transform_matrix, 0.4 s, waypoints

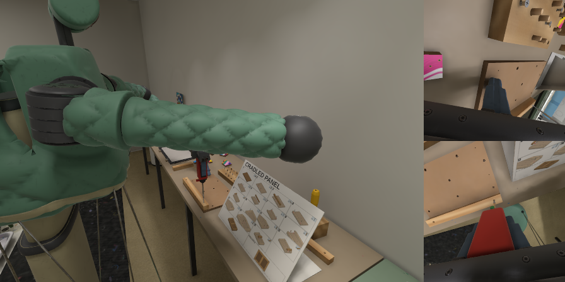R 472 71 1017, -1 0 -100, 3 -100 0, 42. L 585 357 827, 10 -67 -73, 11 -72 68, 0. Base. Camera 250 -824 1515, 27 89 -36, 95 -31 -3
right matrix: 1.000 0.027 -0.006 0.472 0.027 -1.000 -0.004 0.071 -0.006 0.004 -1.000 1.017; gripper: 0.042
left matrix: 0.988 0.111 0.104 0.585 0.152 -0.725 -0.672 0.357 0.001 0.680 -0.733 0.827; gripper: 0.000
base: 0.000 0.000 0.000

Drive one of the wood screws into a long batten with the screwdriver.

right matrix: 1.000 0.027 -0.007 0.473 0.027 -1.000 -0.004 0.071 -0.007 0.004 -1.000 0.994; gripper: 0.032
left matrix: 0.988 0.113 0.102 0.584 0.152 -0.736 -0.660 0.357 0.001 0.668 -0.744 0.817
